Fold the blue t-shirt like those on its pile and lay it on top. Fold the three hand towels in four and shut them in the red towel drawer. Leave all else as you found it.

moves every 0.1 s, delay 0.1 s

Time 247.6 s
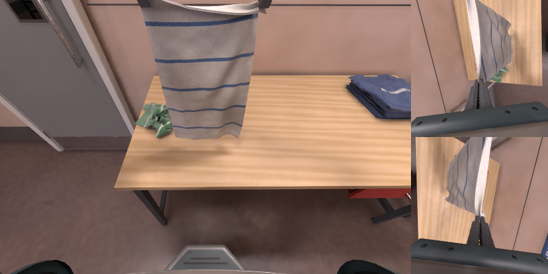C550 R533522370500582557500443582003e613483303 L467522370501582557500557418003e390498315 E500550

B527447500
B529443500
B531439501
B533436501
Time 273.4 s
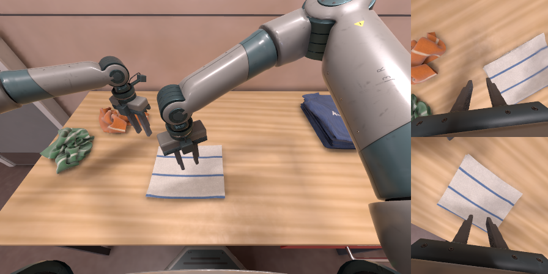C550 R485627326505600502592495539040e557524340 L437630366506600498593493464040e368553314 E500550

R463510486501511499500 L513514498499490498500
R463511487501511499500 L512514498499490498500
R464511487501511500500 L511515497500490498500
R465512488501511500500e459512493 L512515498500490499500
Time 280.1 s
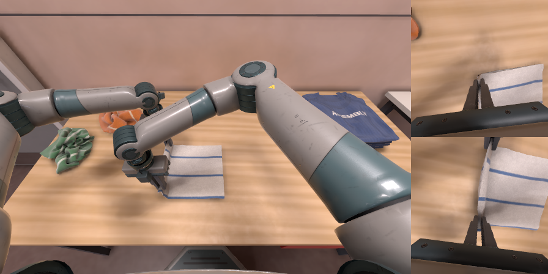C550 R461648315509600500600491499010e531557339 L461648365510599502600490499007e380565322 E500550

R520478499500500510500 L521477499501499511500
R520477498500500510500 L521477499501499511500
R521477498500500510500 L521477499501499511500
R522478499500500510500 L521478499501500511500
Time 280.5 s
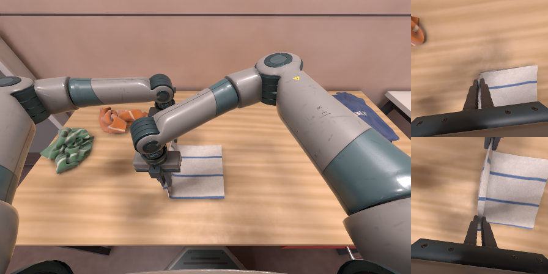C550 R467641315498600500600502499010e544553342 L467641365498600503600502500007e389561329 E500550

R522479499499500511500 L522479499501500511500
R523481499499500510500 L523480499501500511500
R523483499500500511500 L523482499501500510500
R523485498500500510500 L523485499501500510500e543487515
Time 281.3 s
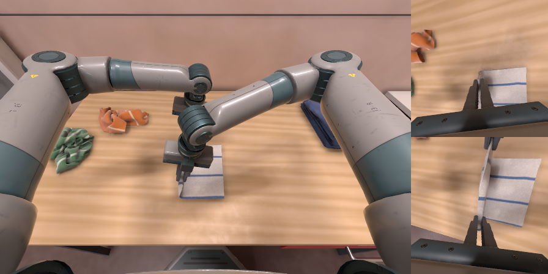C550 R481631315475597500597525499010e575552342 L481631365475597505597525501007e415551340 E500550

R523507498500500513500e558519485 L522507499502499513500
R523511498500500513500e558525481 L523510499502500513500
R523514498500500513500e557529477 L523514498502500513500
R522516498500500512500e556530475 L523515498502500513500e556506501
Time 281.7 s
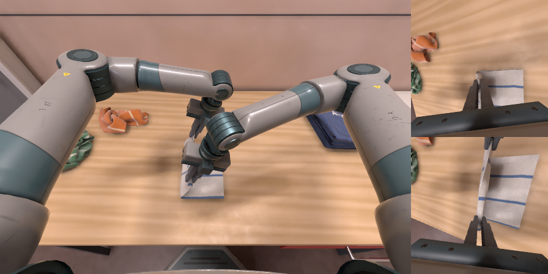C550 R488633315462592500592538499010e592558338 L488633365462592506592538502007e430552342 E500550

R522517498500500512500e555529472 L521517498501499513500e558503498
R521518499500500512500e553527469 L521517499502499512500e558504498
R521517499500500512500e551524467 L520516500502499512500
R519517499500500512500e547520467 L520516499502499511500
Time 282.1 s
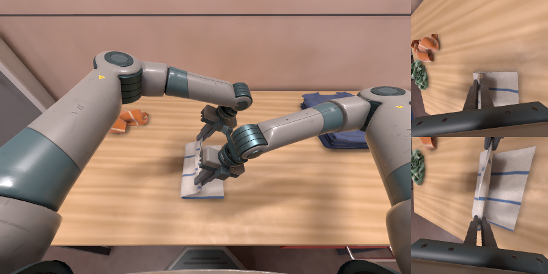C550 R495639315449586500586551499010e609567330 L495639365449586506586551504007e448553343 E500550

R518517498500500511500e542519467 L518516499502500510500
R517517498500500510500e537516469 L517516499502500509500
R515515499500500509500 L515515499502500509500
R513514498500501508500 L513514499502499508500
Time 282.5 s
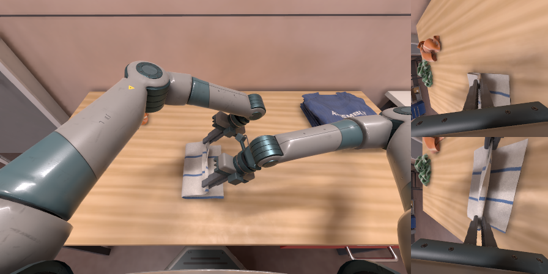C550 R501645315439579500579561499010e623574320 L501645365440579507580560505007e463558340 E500550

R511512498500500506500 L510512499502499507500
R508509499501500505500 L507509499
R504506499 L504505499501500503500
R501503499
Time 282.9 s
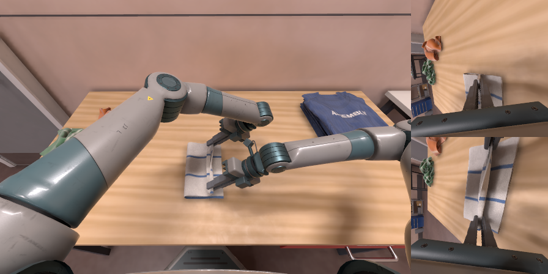C550 R504649315434575500575566499010e630577312 L504649365434575507575566507007e473563337 E500550

hold
hold
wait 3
R497499498 L498499499
hold
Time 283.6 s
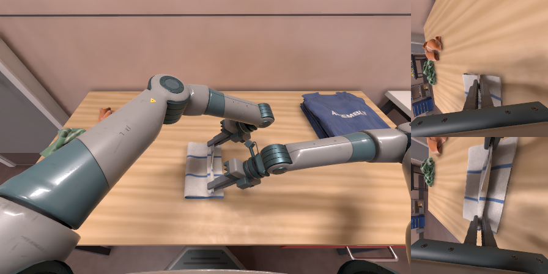C550 R505649315433574500574567499010e631578311 L505649365433574508574566507007e475564336 E500550

hold
hold
hold
R501501499 L501501499
R503502499 L503502499
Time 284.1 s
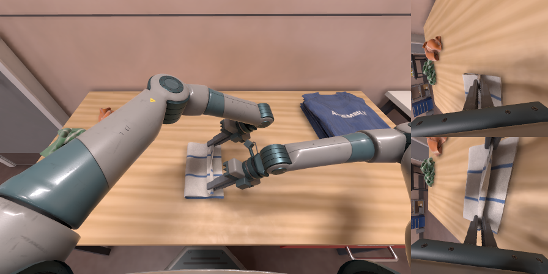C550 R504649315433574500574567499010e631578311 L504649365433574508574566507007e475564336 E500550

R506503499 L505503499
R507503498 L507503499
R507503498 L507503499
R505503498500500500512 L507503499500501500513
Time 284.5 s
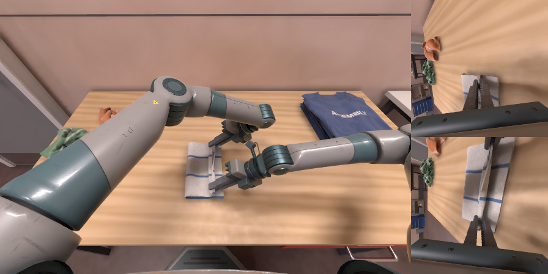C550 R506650315433574500574567499010e632578310 L506650365433574508574566507007e477565335 E500550

R504503498 L504502499
R502502499 L502502499
R501501499
L500500499
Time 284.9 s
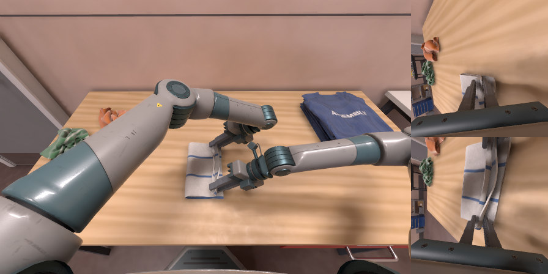C550 R508651315433574500574567499022e634578309 L508651365433574508574567506020e479567334 E500550

R502500499500500499500 L502499499501500499500
R505500499500500498500 L505499499501500497500
R509500499500500497500 L510499498500500496500
R512500499500500496500 L513500499500501494500
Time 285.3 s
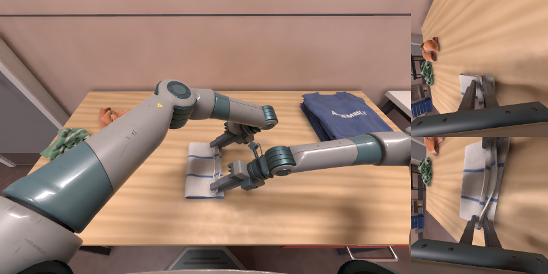C550 R509652315434575500575566499022e634578308 L509652365434575509575565506020e479567334 E500550

R515500499500500495500 L515501499500501493500
R516500499500500495500e505486499 L516501499500501493500
R517501499500500494500 L517501499500501492500
R518502498500500494500 L518501499500501492500
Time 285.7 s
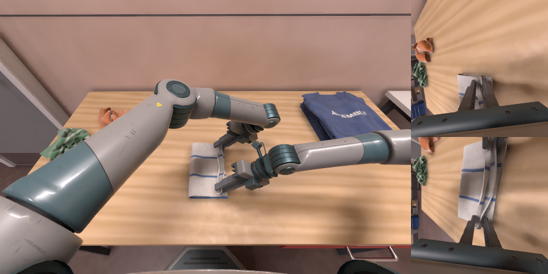C550 R514652315437578500578563499022e636575308 L514652365440579509580560506020e479566334 E500550

R519502499500500494500 L518502498500501491500
R519502498500500493500 L518502498500501491500
R518502499500500493500 L517502499500501491500e499498500
R517501499500500493500 L515501499500501491500e499497502
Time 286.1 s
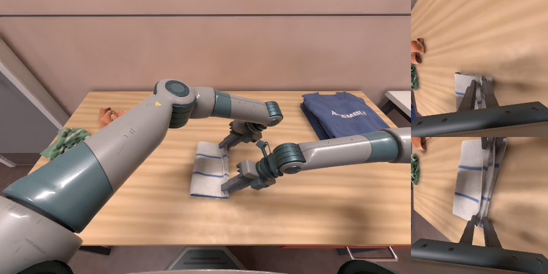C550 R520653315443582500582557499022e638571306 L520653365448585509585552505020e479566334 E500550

R515498498500500492500 L512498499500501490500
R514493497500500492500 L510493498500501489500
R512485497500500491500 L508485497500501488500
R511479496500500491500 L507477495500501488500
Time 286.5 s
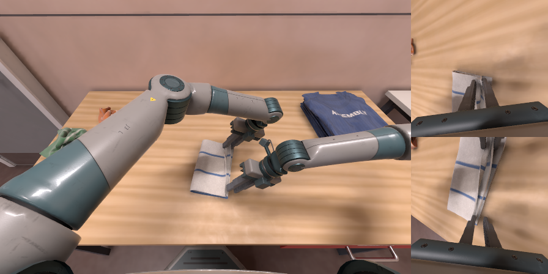C550 R525651314450586500586550499022e639568306 L524652364457590510590543504020e476564336 E500550

R509472495500499491500 L506471495500501489500
R509469494500499491500e494471510 L505467494500501489500
R507470494500500492500e494472510 L503469494500501490500
R505474495500500493500 L501473495500500492500
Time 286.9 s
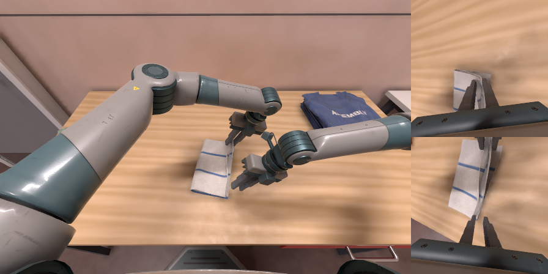C550 R529643313458591500591542499022e638562308 L527643363469594511595531502020e468559339 E500550

R502483496 L500483496
hold
hold
hold
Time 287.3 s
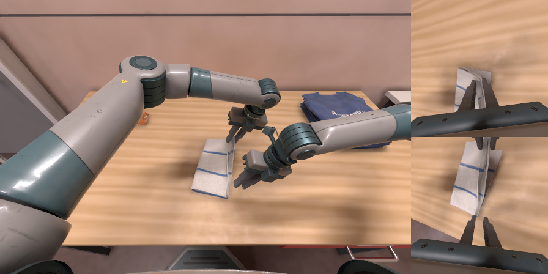C550 R530638312463593500593537499022e637555311 L527638362474596511597526502020e463554341 E500550

hold
hold
R501498499 L500502499500502500500
R505497500 L502505498500503501500
R509496501500500501500 L504509498500505501500
